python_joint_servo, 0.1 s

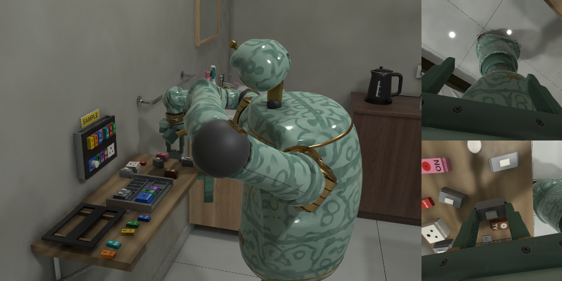R joints 120 109 -108 112 122 -114 -25, 301 -555 939, 0 -1 -100, -92 39 0, 41. L joints 134 38 -87 136 -87 106 -115, 278 122 1113, 0 0 -100, 0 -100 0, 110. Torso joints 289. Base. Camera 409 1041 1567, -14 -93 -35, -99 15 2
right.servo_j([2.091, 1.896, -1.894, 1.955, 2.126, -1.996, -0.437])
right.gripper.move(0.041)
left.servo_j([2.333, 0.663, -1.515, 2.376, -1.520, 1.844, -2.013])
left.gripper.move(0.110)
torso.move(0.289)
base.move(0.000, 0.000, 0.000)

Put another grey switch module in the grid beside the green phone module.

right.servo_j([2.077, 1.752, -1.924, 1.986, 2.132, -1.934, -0.299])
right.gripper.move(0.030)
left.servo_j([2.331, 0.664, -1.516, 2.377, -1.522, 1.842, -2.013])
